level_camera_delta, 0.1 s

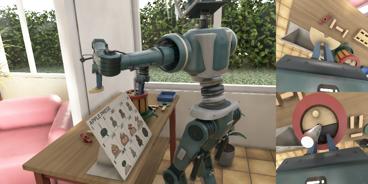R -10 436 1377, -16 99 6, 34 0 94, 30. L -225 310 1145, -11 99 1, 8 0 100, 14. Base. Camera 648, -2 30 95, 100 6 0

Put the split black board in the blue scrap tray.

R500500500500500500470 L500500500500500500486 B500500500
